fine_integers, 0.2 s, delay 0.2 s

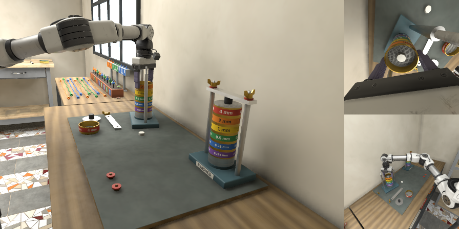R 807 176 1052, 1 0 -100, -71 -70 0, 80. Base. Camera 698 -916 1264, 21 93 -30, 98 -20 5
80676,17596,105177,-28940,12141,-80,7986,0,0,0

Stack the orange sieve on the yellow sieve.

80664,17592,104957,-28956,12144,-87,9186,0,1,0
